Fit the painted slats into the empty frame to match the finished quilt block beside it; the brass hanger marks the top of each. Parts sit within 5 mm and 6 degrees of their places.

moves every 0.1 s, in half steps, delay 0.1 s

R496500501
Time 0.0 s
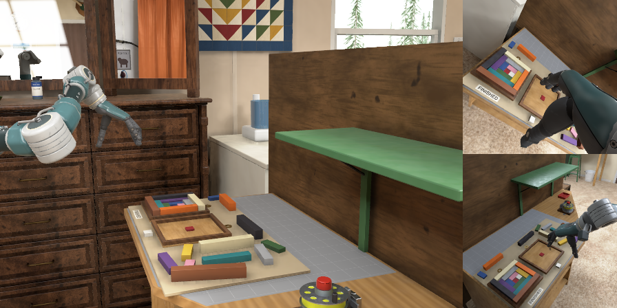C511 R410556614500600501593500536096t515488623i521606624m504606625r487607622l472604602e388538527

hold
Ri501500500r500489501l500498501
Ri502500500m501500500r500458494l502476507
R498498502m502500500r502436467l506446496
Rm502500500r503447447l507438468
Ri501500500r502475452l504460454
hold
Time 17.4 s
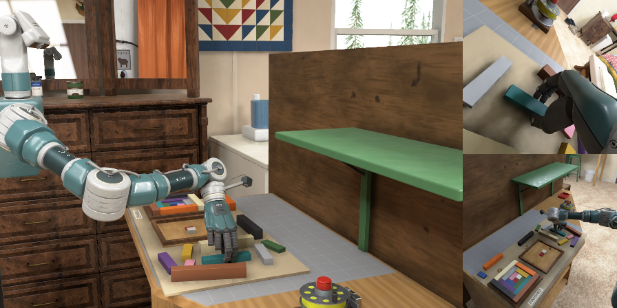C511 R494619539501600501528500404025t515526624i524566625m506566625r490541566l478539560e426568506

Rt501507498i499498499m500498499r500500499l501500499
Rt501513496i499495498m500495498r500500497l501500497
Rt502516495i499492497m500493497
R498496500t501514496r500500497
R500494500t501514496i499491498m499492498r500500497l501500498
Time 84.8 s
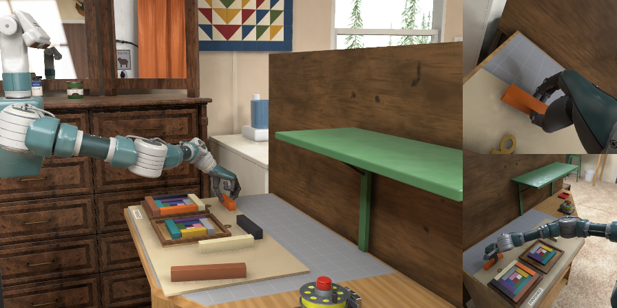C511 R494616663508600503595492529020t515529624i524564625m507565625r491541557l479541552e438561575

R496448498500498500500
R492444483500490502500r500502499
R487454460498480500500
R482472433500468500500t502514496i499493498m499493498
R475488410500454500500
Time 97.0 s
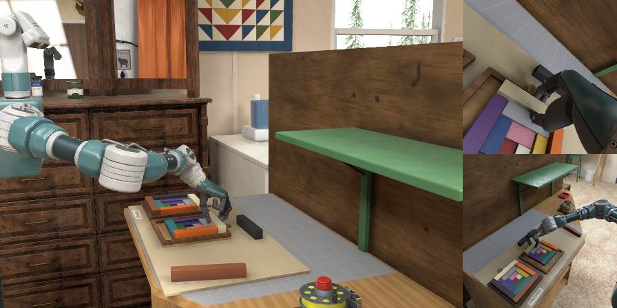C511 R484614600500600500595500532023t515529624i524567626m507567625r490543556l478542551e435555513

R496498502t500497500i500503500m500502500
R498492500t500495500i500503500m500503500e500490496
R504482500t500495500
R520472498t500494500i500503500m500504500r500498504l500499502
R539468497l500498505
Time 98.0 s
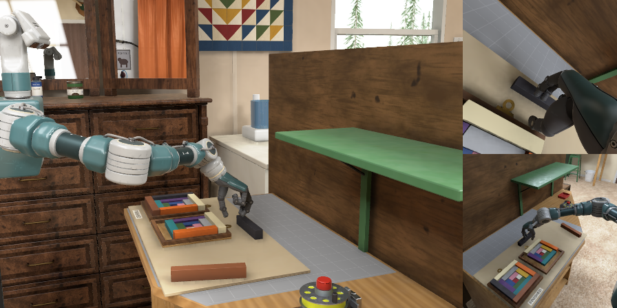C511 R504609598499600500594501534037t514521624i524573625m506573625r490541563l478540556e438551519

R537502496r500500502l501500502
R514502498500500498500r500500502
hold
R496500502500500498500r500499501l500500501
Rl500499501
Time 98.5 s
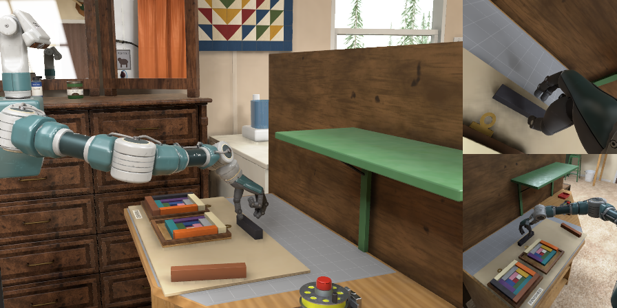C511 R511610597500600501594500534037t515521625i524573625m506573625r490541565l479540559e439551521

hold
hold
R498506502
R498514502
R496522502
R496522502t500504500i500497500m500497500
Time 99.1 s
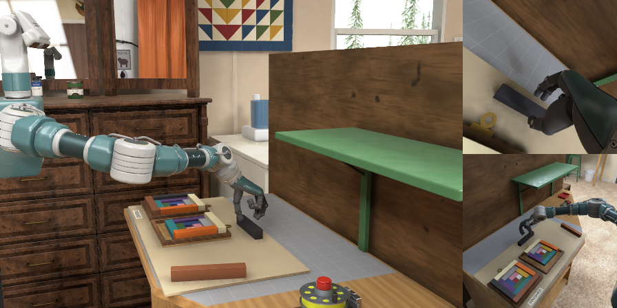C511 R511612597500600501594499534037t515521625i524573625m506573625r490540566l478539559e439552521

R496516502t500506500i500495500m500495500
R498510500t500506500i500495500
R498504500t500506500i500495500m500495500
Ri500495500m500495500
Rt500504499i500498500m500498500
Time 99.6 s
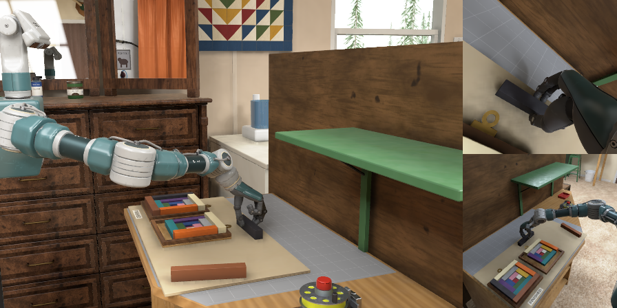C511 R511616597500600501594499534026t515527625i524568625m506568625r490540566l478539559e438554521

Rt501509497i499496499m500497498r500501498l501501498
Rt501516495i499494498m500494497r500500497
Rt501514496l501501497
R498496502t501514496i499493498r500500497
R498486502t501515496i499491498m500492498r500500497l500500498
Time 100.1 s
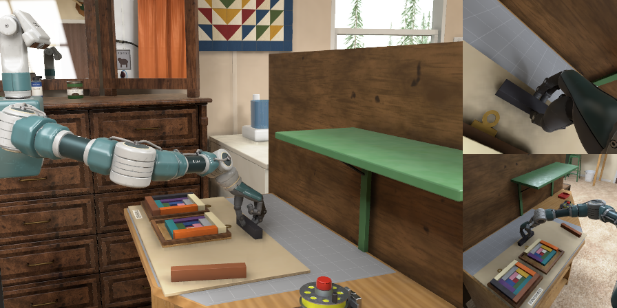C511 R511616597500600501594499534021t515530624i524566625m506566625r490540563l479540557e438554521

R498470502r500500497l500500498
R496452502r500500497l500500498
R492444503500496500500
R479448510500484498500t501513496i499494498m499494497r500501497l500501498
R464462514500470500500t501511497m499495498l500501498e494482479
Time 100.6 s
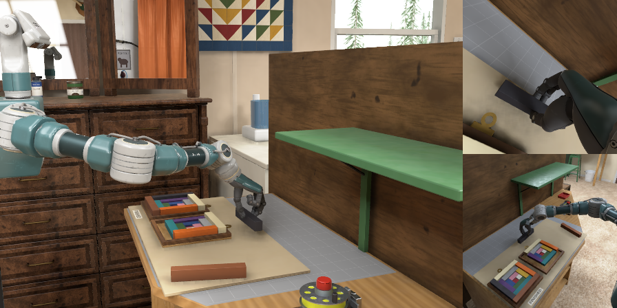C511 R510608597500600501594499534021t515530624i524565625m507566625r490540560l479540554e438551520

R447480522500454500500t501510497i499495498l500501498e493488477
R434490528500442500500m500496499r500501498l500501498e491494477
R426498531500438500500t501511497m500495498e490500479
R423498533500436500500t501513497i499494499m500494498r499501499
R424500531500436500500t501515496i499493498m500493497r499502499
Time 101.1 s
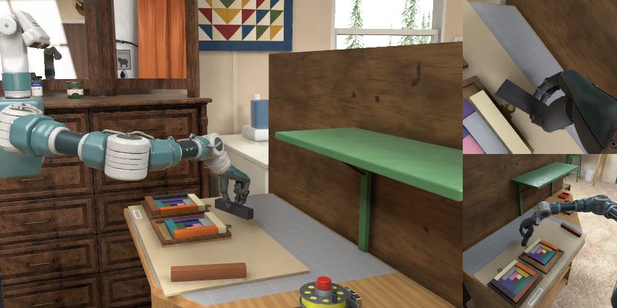C511 R498603602501600501573499569021t515530624i524566625m506566625r490542556l478542551e436548514

R426500531500434500500i499492498
R426498531500436500500
R425498533500436500500t501514496m500493498
R424500531500436500500
R426502531500434500500t501513496i499493498m500494498
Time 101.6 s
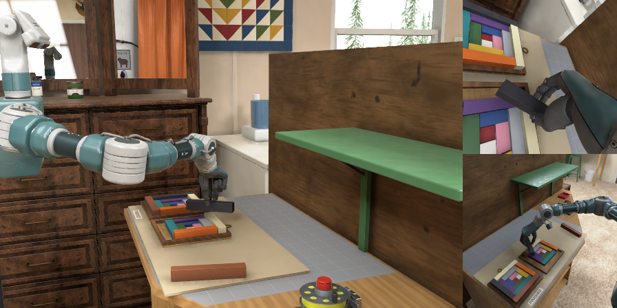C511 R479603610501600501525499597021t515530624i524565625m506566625r490543556l478542551e436550514

R428504530500438500500t501512497e509512525
R434508528500444500500i499494499e511510529
R451508520500458500500t501511497
R468506512500472502500
R483502506500486502500t501510497m499495498
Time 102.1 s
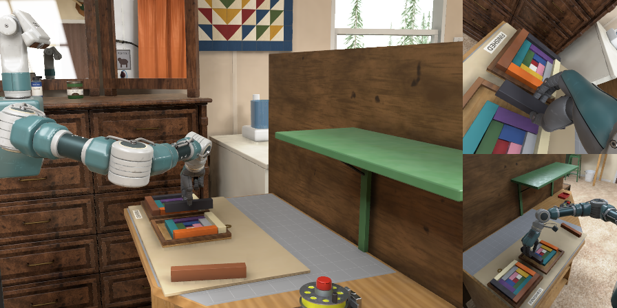C511 R462604617501600502475499597021t515530624i524565625m507566625r490543556l478542551e438553519

Ri500495498
Rt501509498m499496499
hold
Rt501512497i499494499m500495498
R500504500498500500500t501513497m500494498
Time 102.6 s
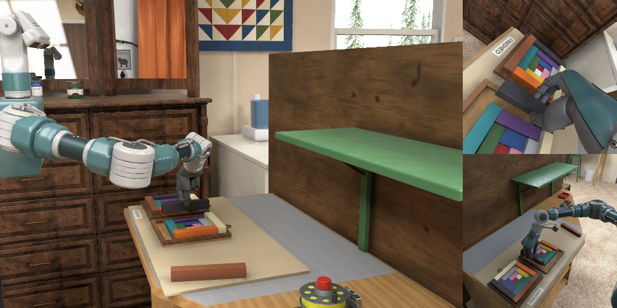C511 R461605618500600502469498595021t515529624i524565625m506566625r490543556l478542551e438554521

R500512498496502500500
R498522498
R498528498t501510497m500495498
R498524496t501508498i499495499m500496499
R501514494t501507498i500496499
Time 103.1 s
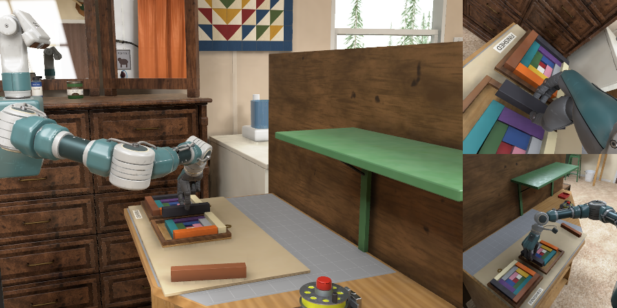C511 R461609617500600500470500595021t515530625i524565626m506566625r490543556l478542551e438555521

R500510496t501507498m500497499r500500501l500500501
R500512498t500506499i500497499
R500514502r500499502l501499501
R502512502t500507498l501499501
R500508502
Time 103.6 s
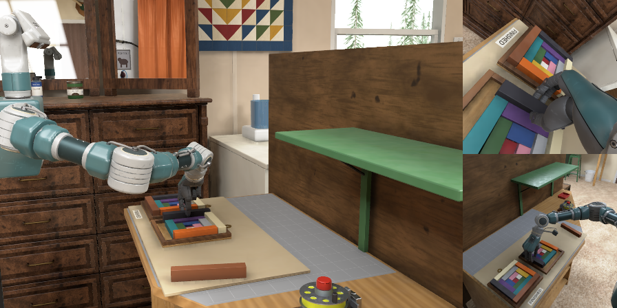C511 R462613616500600500470500595022t515529625i524565625m506566625r490543557l478542552e437557521

R500504502
Rt501508498i499496499
Rt501511497i499495498m500495498r500500499
Rt501512497i499494498m500494498r500501499l500501499
Rt501513497
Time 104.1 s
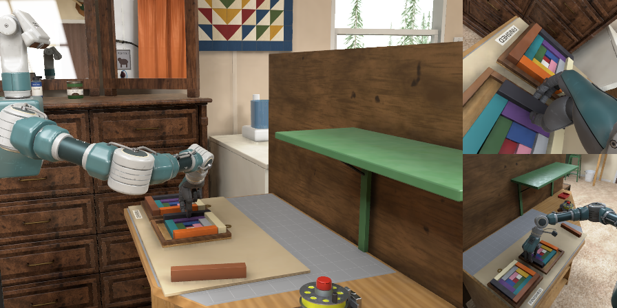C511 R462614616500600500470500595021t515529624i524565625m506566625r490542557l478541552e437558521

Rt501510497i499495499m500495498
R496502502t500503500i500499500m500499500r500499500l500499500
Rt500499500i500501500m500501500l500499501
Rt500498500i500501500m500502500
Rt500498500i500502500m500502500
R498500500t500497500i500502500m500502500
